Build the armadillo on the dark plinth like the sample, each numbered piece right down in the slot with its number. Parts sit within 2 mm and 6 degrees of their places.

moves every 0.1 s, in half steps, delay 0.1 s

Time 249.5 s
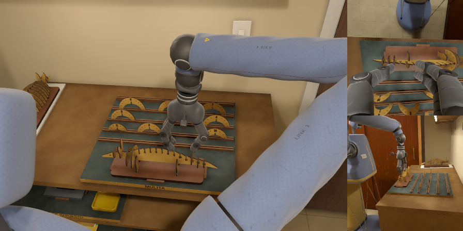C540 R498692435492600495403494522057t500459677i515538678m485539678e593584376

R469494504505512493500
R487496500
R496502500502500499500
R497506499501500497500
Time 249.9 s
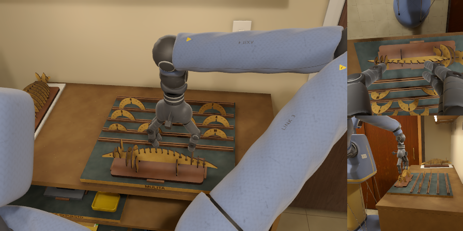C540 R493692437497600499404497528094t500441677i515558678m485558679e586580382

R496508497
R496508497501500497500
R497508499
R499512498
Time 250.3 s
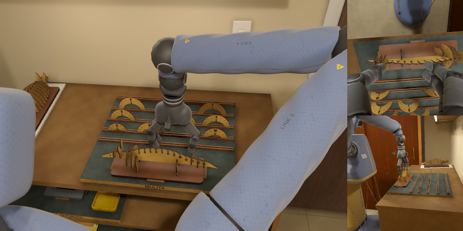C540 R493694437498600499404498528094t500440677i515556678m485558678e585580384

Ri500503501
Ri500504501
hold
hold
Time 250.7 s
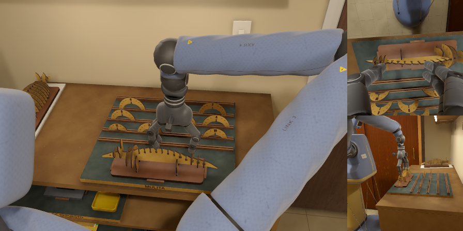C540 R493694437496600500404497528095t500440677i515557677m485558678e586581383

R496508497
Ri500504502
Ri500505502
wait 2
R495512498500500496500i500506501
R495514498500500500500
R495518498501500502500i500508501
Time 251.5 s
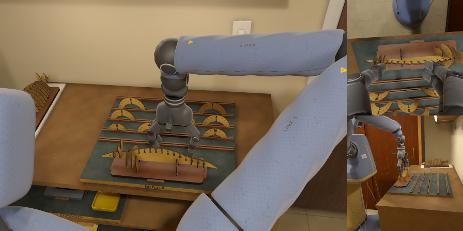C540 R493694437495600500404496528094t500440677i515556678m485558678e587582383

R495518498500502500500i500509501
R496518497501502502500i500510502
R496520497502500504500i500511501
R500520496502500504500i500512501
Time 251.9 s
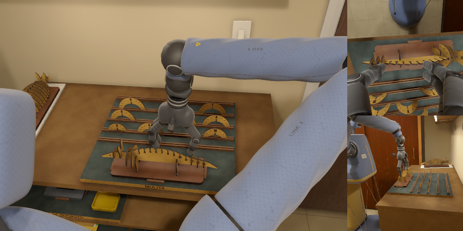C540 R492695437489599501405490529093t500440677i515554678m485558678e591585380

R498520496502500504500i500513501
R496520497503500505500i500513501
R496522497501500506500
R496522497i500513500
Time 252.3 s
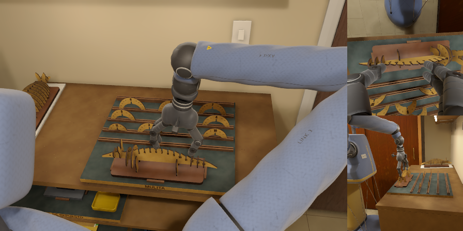C540 R493696437483599502405483528095t500440676i515556678m485558678e596590376

R495522498502500499500i500513500
R493522499501500497500t500499500
R492524497i500513501
R493526499
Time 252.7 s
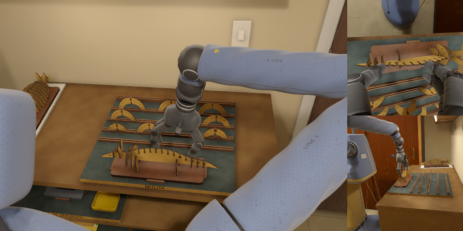C540 R493697437480598502406480528095t500441676i515558678m485558678e599592374

R495528498
R492530497
R497498499500500500500t500498501i500513501
R496498500501500497500
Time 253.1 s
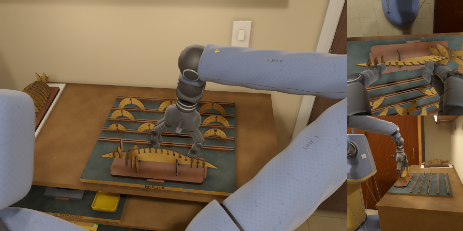C540 R493697437479598502406480528095t500441676i515558677m485558678e599593374

Rt500498501
Ri500496500
Ri500490500
Ri500489500
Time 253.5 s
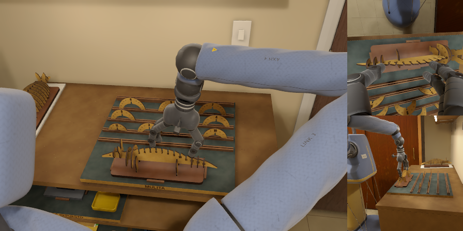C540 R493697437481598502406481528103t500438677i515569679m485558678e598592375

R498500496t500502500i500490499
R498494496i500490499
R496486497t500503500i500491500
R496486497i500493500
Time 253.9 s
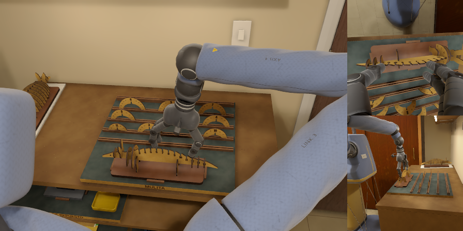C540 R493696437481598502406481528098t500438677i515560677m485558678e598592374

Rt500501500i500500501
Ri500503501
R499498498
Ri500502500
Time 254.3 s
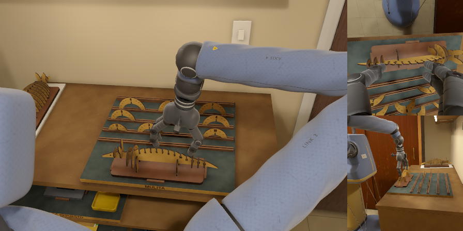C540 R493695437480598502406481528095t500440677i515557678m485558678e598591374

hold
R496496500t500506500i500495500m500495500
R492492502502496499500t500512500i500489500m500489500
R486488507501490497500i500489500m500489500
R472486521501478497500t500510500i500488500m500488500
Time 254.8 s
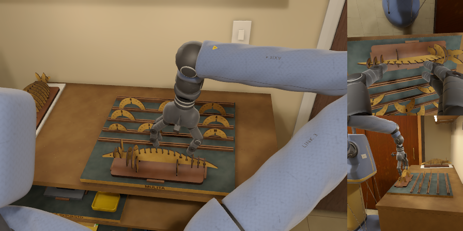C540 R493694437481598503406481527085t500446677i515554678m485554678e598591374

R454488538503464496500t500511500i500488500m500488500e454478550
R434492555503446496500t500511500i500488500m500488500e428468572
R420494567504434494500t500512500i500487500m500487500e407466587
R410498574505426493500t500513500i500487500m500487500e390468593
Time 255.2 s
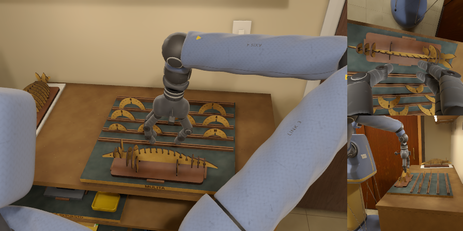C540 R484692445482598499402482500057t500459677i515539679m485539679e587585385

R406502576506424495500t500513500i500487500m500487500e382470590
R406506576504422496500t500513500i500487500m500487500e375474585
R407512578506422495500t500506498i500495498m500495498e366478581
R407518578506422495500t500502499i500498499m500498499e361484572
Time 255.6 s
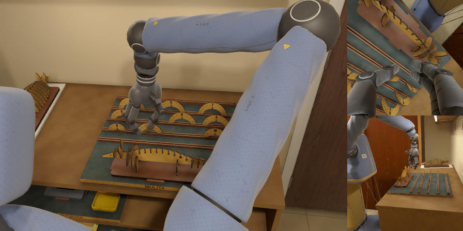C540 R465693462489599493417487446026t500475677i515524679m485524679e560578405

R408522575506424495500t500505499i500496499m500496499e360488564
R414530570506428495500t500515495i500488497m500488497e366496554
R426534562507438496500t500525489i500480493m500480493e381502544
R443540547505452497500t500498502i500501501m500501501
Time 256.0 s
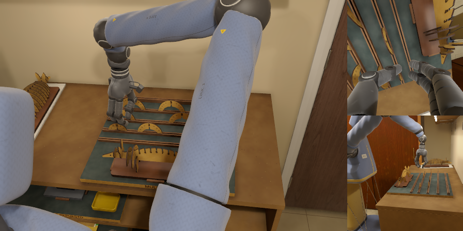C540 R446698479497600491458491410011t500483675i515517677m485517677e529574419

R463546530504468498500
R482550513504484500500t500487506i500509504m500509504
R494546505504494500500
R498532501
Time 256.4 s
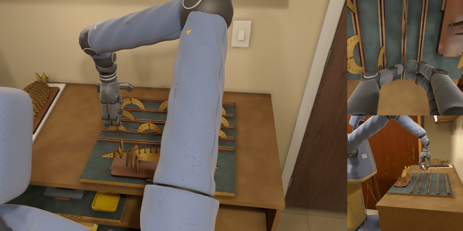C540 R437708486501600493483493402011t500483676i515516677m485516677e515578426

R497516499
R498506496
R498500496
hold
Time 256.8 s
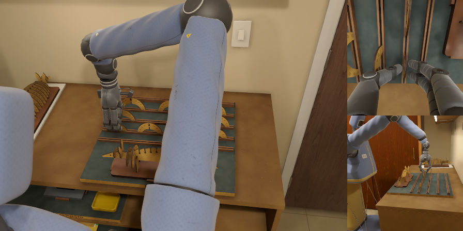C540 R437713487501600494484494401013t500481677i515517678m485517678e514581427

hold
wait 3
Rt500505500i500495500m500495500
hold
Rt500505500i500495500m500495500
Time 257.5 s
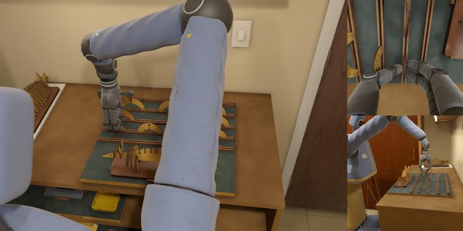C540 R437713487501600494484494401009t500484677i515515678m485515678e515581427

Rt500505500i500495500m500495500
Rt500505500i500495500m500495500
Rt500500499i500495500m500498500
R497498499t500508496i500494497m500494497
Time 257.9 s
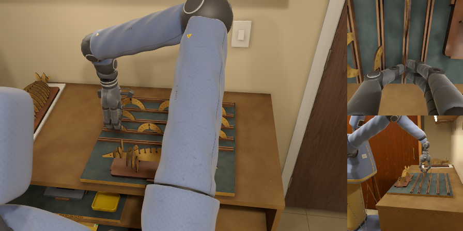C540 R437713487501600494484494401001t500488677i515511679m485511679e515581427

Rt500519490i500486493m500486493
Rt500529484i500480489m500479489
Rt500529484i500479489m500479489
Rm500478489
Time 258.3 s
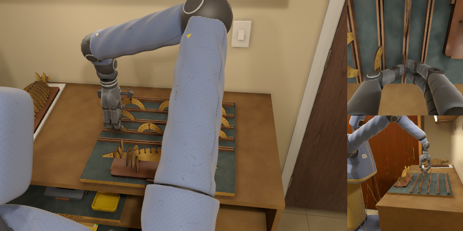C540 R437714487501600494484494401000t500489676i515509678m485509677e515581427

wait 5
R496494497
R496484497
R498472496
R502460495500502500500
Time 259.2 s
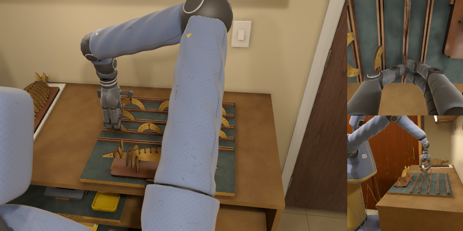C540 R436712487501600494484494401000t500489676i515509678m485509677e515580427

R510452488500508500500
R526446476500520500500e538474477
R547444461498532501500e564474468
R572440442498548501500e597480456
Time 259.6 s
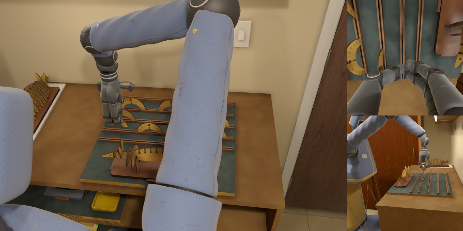C540 R439703484500600494477494403000t500489676i515509678m485509677e519575423

R587442427498560501500e618488445
R598444419498566501500e629492436
R601450416497570499500e630498428
R603460415496572500500e627506423
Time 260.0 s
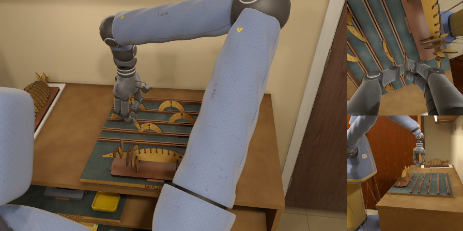C540 R457691470497600495440494421000t500489676i515509678m485509677e545571410

R603468415496572500500e626514417
R605480414496570500500e622522414
R603494415497570499500e617530412
R598512419497568499500e609538414
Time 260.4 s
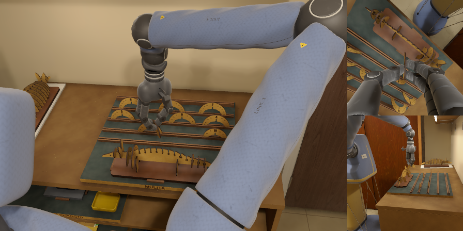C540 R480684452493600496408492462000t500489676i515509678m485509677e572573391

R587526427496560500500e593544422
R567538442497548499500
R546544459497534499500
R526536476497520499500
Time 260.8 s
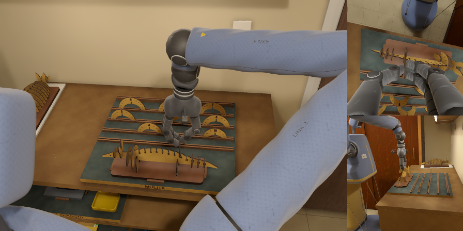C540 R499689436492600499401492506000t500489676i515509678m485509677e593581375

R512522487
R502508495499502498500
hold
hold
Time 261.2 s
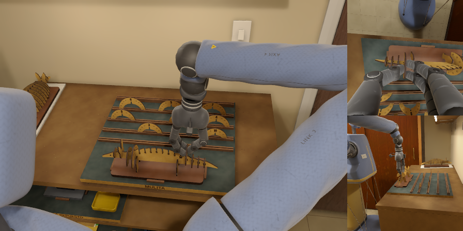C540 R503695433492600499401492515000t500489676i515509678m485509677e597586372

hold
hold
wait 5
R496498500
R495500498501500502500
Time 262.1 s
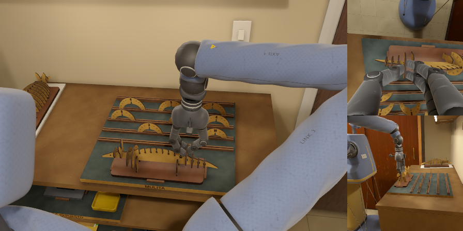C540 R503695433492600498401492515000t500489676i515509678m485509677e596586373

R495502498
R496504497t500527485i500478489
R497508499
R497508499
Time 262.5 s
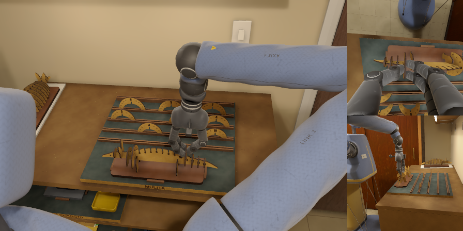C540 R503696433491600499402492515000t500489676i515509678m485509677e597586373

R499508498
R499506498
hold
hold
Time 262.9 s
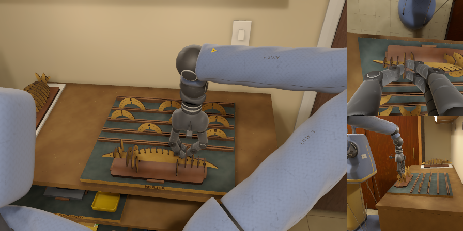C540 R503698433491600499402492515000t500489676i515509678m485509677e597588373

R496498497t500517492i500486494m500487494
Rt500503499i500497499m500498499
Rt500499500i500501500m500501500
R497496499t500498500i500502500m500502500
R497490499t500497500i500503500m500503500e502496495
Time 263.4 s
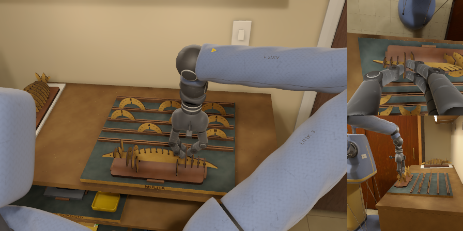C540 R503698433491600499402492515000t500488676i515510678m485511678e597588373

R496484497t500497500i500503500e502492490
R496472497m500502500e503490487
R499466498i500503500m500502500e503490487
R499468498t500499500m500502500
